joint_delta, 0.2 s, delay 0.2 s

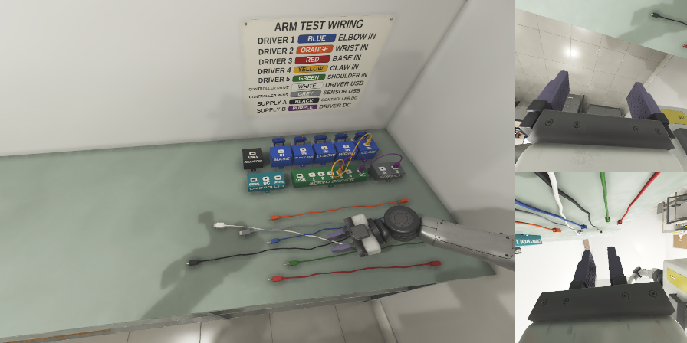R joints 70 76 -102 116 144 -38 84, 384 -256 903, 4 87 -50, -100 3 -3, 23. L joints 159 76 -126 128 121 -106 52, 310 366 1218, 0 0 -100, 0 -100 0, 94. Torso joints 329. Base. Head -10 52. Camera 234 -13 1471, 61 -11 -79, -17 -98 0

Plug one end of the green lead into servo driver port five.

R454455490533488598511500 L500500500500500501500500 B500500500 E500500
